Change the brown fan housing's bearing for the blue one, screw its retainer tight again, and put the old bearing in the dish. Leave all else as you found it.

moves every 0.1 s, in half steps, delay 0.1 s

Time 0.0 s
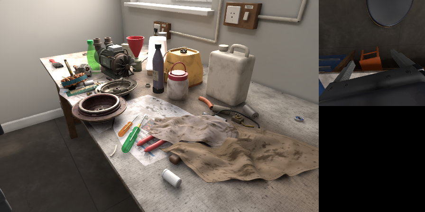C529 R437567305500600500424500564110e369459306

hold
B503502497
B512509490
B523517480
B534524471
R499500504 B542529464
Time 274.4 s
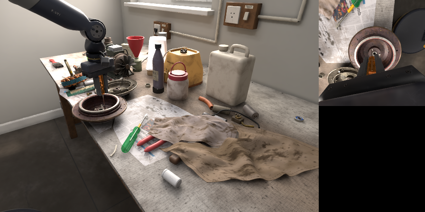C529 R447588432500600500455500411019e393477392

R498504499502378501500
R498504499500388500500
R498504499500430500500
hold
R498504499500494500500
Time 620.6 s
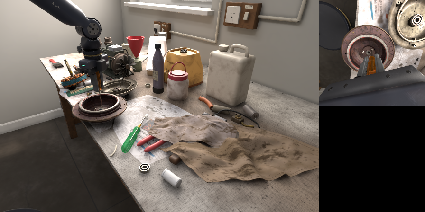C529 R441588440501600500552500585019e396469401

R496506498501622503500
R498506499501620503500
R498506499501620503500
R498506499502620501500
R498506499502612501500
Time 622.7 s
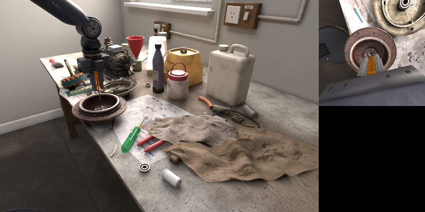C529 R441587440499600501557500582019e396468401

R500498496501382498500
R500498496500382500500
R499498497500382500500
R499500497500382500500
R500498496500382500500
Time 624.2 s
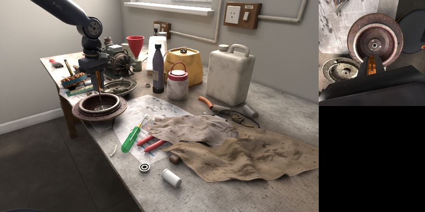C529 R442587440500600500452500412019e396468401

R497498501500382500500
R498500499500390500500
R499504497500432500500
R499508497500484500500
R501506498502546501500
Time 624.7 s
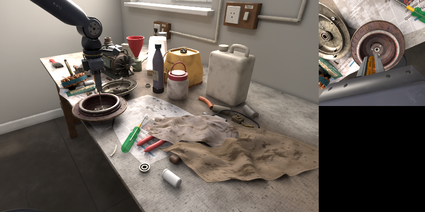C529 R441588440500600500545500411019e397469401

R499506497502594501500
R499506497500614500500
R499506497500620500500
R499506497500620500500
R498506495500620500500
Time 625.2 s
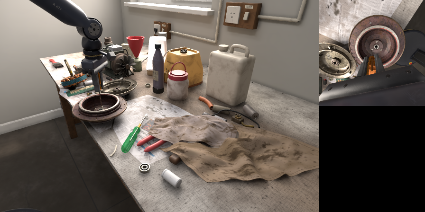C529 R441588440500600501458501409019e397469401

R498506495499620502500
R498506495499620502500
R495506496499622502500
R495506496499622502500
R495506496499620502500
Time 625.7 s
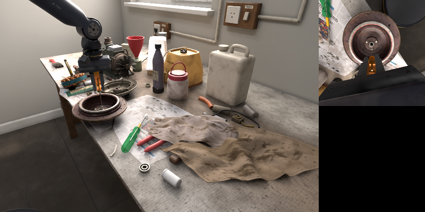C529 R441588440501600501400501498019e396468401

R495506496498620504500
R495506497498622504500
R493506497501622503500
R493506497501620503500
R494506499500620504500
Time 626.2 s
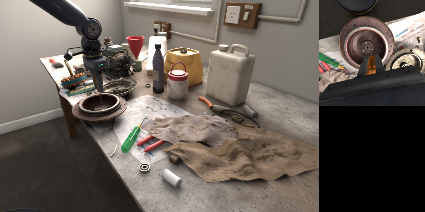C529 R441588440501600501455500589019e396468401

R494506499500620504500
R494506499501620503500
R494506499501622503500
R496506500501620503500
R496506500503620504500
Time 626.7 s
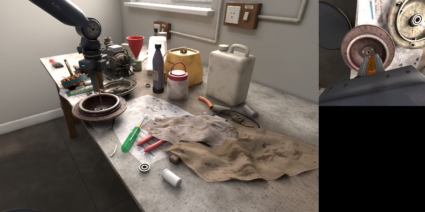C529 R441588440501600500562500579019e396469401

R496506500503620504500
R497506501502622501500
R497506501502620501500
R498506499502620501500
R500506500504614502500
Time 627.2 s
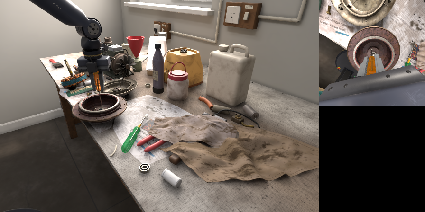C529 R441588440501600500598499479019e396469401

R500506500502570501500
R498506499502526501500
hold
hold
hold
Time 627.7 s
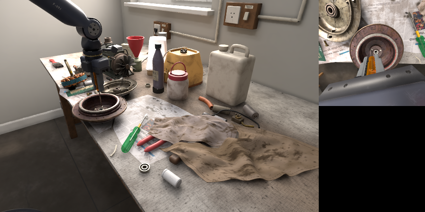C529 R441588440500600500581500441019e396469401

R498500499
R498494499502494501500
R498494499500452500500
R498494499500406500500
R496498498500386500500
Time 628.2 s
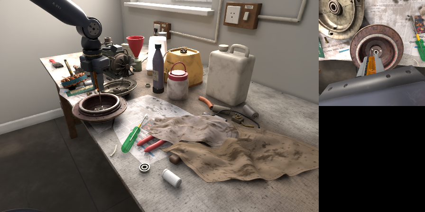C529 R441587440500600500593500464019e396468401

R496498498500384500500
R498498499500382500500
R499498497502380501500
R498500495502384501500
R498498495501384498500
